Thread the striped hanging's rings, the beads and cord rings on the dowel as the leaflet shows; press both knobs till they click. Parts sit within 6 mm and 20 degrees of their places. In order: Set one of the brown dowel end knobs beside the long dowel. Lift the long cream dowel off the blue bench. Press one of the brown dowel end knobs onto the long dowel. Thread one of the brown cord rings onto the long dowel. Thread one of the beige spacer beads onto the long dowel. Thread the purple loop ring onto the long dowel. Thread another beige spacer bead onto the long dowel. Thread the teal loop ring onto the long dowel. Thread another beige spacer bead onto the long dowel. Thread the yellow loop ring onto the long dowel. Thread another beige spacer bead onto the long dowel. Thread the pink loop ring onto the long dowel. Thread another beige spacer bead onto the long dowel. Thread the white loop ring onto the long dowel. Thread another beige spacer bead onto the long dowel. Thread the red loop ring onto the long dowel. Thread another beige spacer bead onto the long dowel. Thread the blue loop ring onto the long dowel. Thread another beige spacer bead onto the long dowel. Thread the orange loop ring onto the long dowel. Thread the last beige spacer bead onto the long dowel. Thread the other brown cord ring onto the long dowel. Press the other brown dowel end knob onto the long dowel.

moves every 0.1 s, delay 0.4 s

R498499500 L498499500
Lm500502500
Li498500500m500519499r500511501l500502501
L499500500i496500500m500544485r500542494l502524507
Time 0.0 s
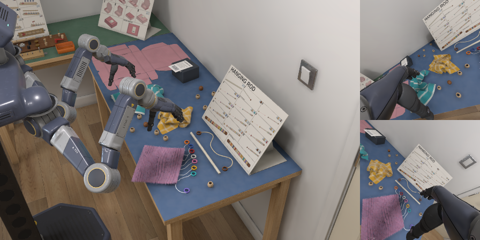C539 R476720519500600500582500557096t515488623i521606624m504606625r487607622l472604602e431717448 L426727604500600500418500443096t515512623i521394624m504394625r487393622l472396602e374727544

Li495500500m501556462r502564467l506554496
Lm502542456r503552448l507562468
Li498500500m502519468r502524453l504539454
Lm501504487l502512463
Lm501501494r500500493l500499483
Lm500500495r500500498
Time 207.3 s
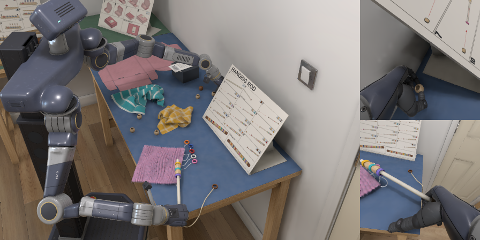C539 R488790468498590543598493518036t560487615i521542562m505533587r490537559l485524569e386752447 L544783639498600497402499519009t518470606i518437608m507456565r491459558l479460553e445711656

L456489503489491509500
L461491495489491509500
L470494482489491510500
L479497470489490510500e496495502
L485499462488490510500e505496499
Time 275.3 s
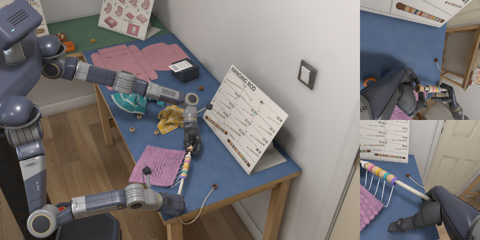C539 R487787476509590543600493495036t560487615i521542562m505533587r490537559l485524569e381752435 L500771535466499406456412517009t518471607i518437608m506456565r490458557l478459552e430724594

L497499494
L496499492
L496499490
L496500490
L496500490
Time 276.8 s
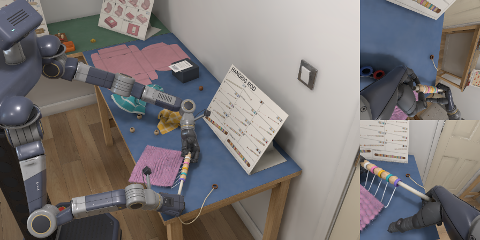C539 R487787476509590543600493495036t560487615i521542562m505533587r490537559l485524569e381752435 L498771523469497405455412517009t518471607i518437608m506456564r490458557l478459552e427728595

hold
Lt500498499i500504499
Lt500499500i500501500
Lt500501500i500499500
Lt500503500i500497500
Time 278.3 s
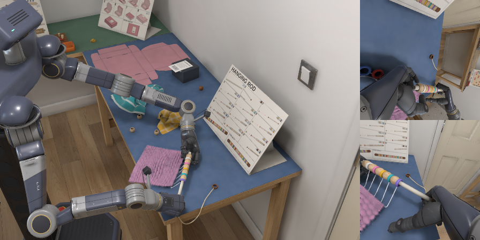C539 R487787476509590543600493495036t560487615i521542562m505533587r490537559l485524569e381752435 L498771523469497405455412518020t517477607i517429608m506457573r490459562l478460556e427728595

L503496520501502498500l500501501
L502494517503503495500r500501501
R498500501 L501490512505506492500r500501501
R495501504 L500488508507508489500l501500501
R492503506 L499487503508509487500
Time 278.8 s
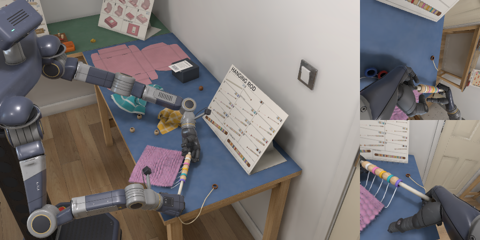C539 R487787476509590543600493495036t560487615i521542562m505533587r490537559l485524569e381752435 L499771528468498405455413518020t517477607i517429608m506456575r490459564l479460558e428726595

R490504507 L499489502508510486500
R490503506500501501500 L499491503508510486500e505486502
R493502505 L499495504508510486500
L499499505508510486500
L499502504509510486500
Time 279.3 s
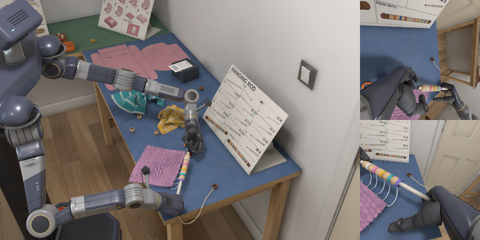C539 R485788478509590543600493495036t560487615i521542562m505533587r490537559l485524569e378754437 L500766533457516411441420515020t517477607i517428608m506456575r490459566l479461560e430721598

L499504504509509486500
L499504505508509486500
L499504505508510486500
L499504505508510486500
L498505504508510486500
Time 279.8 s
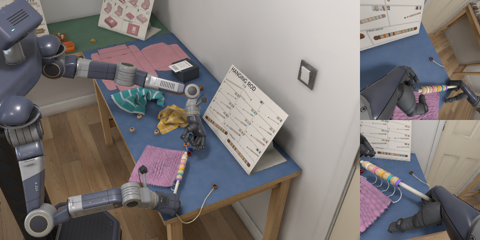C539 R483789479508590543600494494036t560487615i521542562m505533587r490537559l485524569e377755438 L500767535448542425425435515020t517477607i517428608m506456575r490459566l479461560e431717601

L498505504508510486500
L498505505508509486500e500495509
L498505505509509486500e499495509
R498499501 L498505505509510486500e499498507
L498506504508510486500e498499507
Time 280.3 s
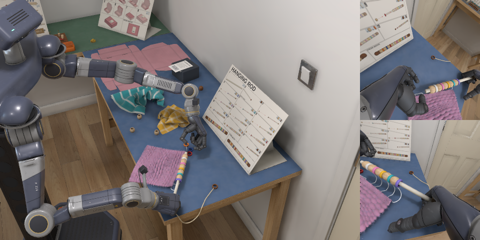C539 R483789479508590543600494494036t560487615i521542562m505533587r490537559l485524569e377755437 L500771538450566444414454522020t517477607i517428608m506456575r490459566l479461560e431716604

L497506505508510487500
L497505505508510487500
L498505504508509486500
L497506504508509486500
L497506504508510486500
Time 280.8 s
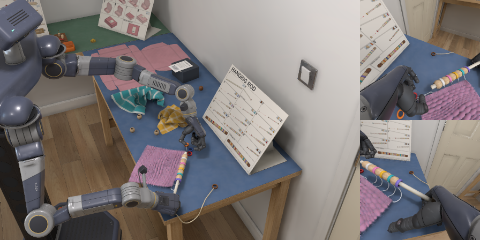C539 R483789479508590543600494494036t560487615i521542562m505533587r490537559l485524569e377755438 L500775542461585465409472532020t517477607i517428608m506456575r490459566l479461560e429714610

L497507505508510486500
L497507505508510486500
L497506505508509487500e498496507
L497505504507508489500e499495505
L498503503505506492500
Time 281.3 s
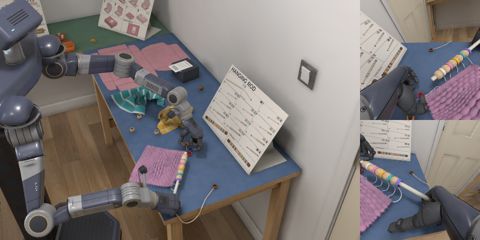C539 R483790479508590543600494494036t560487615i521542562m505533587r490537559l485524569e377755438 L500779544480597485412489546020t517477607i517428608m506456575r490459566l479461560e427714615

L498502501503503495500
hold
hold
L499499501
hold
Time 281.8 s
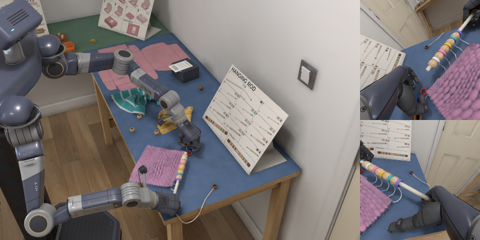C539 R483789479508590543600494494036t560487615i521542562m505533587r490537559l485524569e377755438 L500782547499600499418500558020t517477607i517428608m506456575r490459566l479461560e426712618

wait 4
L500499500
hold
hold
L504506501500501499500
L508511501
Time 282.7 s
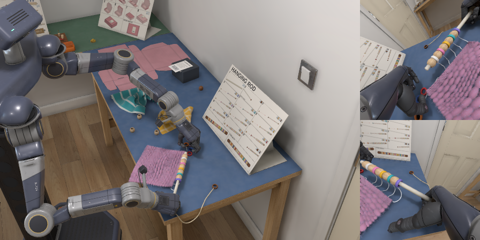C539 R483789479508590543600494494036t560487615i521542562m505533587r490537559l485524569e377755438 L500782547500600500418500558020t517477607i517428608m506456575r490459566l479461560e426713618

L505514500
L502514500
L501511499
L501508499
L502504498
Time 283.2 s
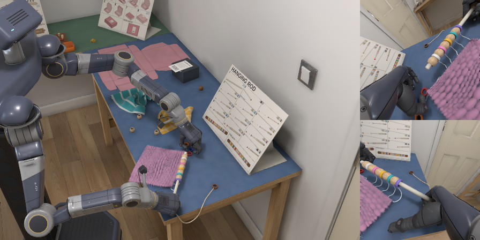C539 R483789479508590543600494494036t560487615i521542562m505533587r490537559l485524569e377755438 L502786547500600500419500559020t517477607i517428608m506456575r490459566l479461560e427715615

L503501498
hold
hold
L499500500
hold
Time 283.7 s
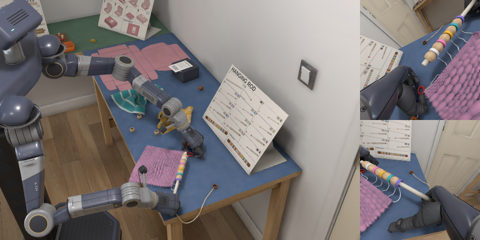C539 R483789479508590543600494494036t560487615i521542562m505533587r490537559l485524569e377755438 L504790546500600500419500559020t517477606i517428608m506456575r490459566l479461560e427718612

hold
Lt501496500i501505500
Lt501495500
Li501505500
Li500505499
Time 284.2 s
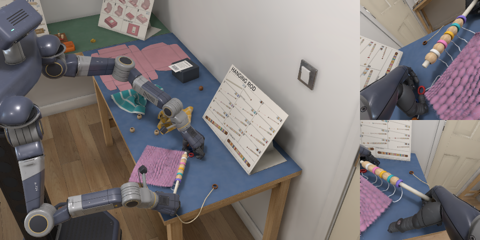C539 R483789480508590543600494494036t560487615i521542562m505533587r490537559l485524569e377755438 L504790546500600500419500559020t517477606i517428608m506456575r490459566l479461560e427718612

Li500505500
Lt500498500i500505500
Lt500497500i501505500
Lt500499500i500501499
Lt500498499i501503498m500500499l500500499
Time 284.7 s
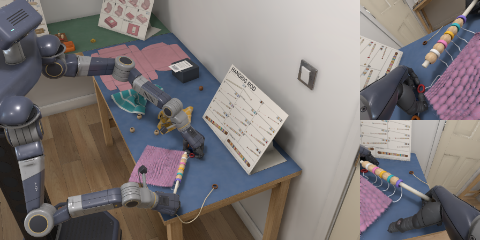C539 R483789479508590543600494494036t560487615i521542562m505533587r490537559l485524569e377755438 L504790546500600500419500559012t517473606i518435608m506456574r490459566l479461560e427718612

Lt500496499i501505498m500500497r500500497l500500497
hold
Lm500500497r500500497
Lt500496498m500500497r500500497l501499498
Li501506498m500500497l501499498
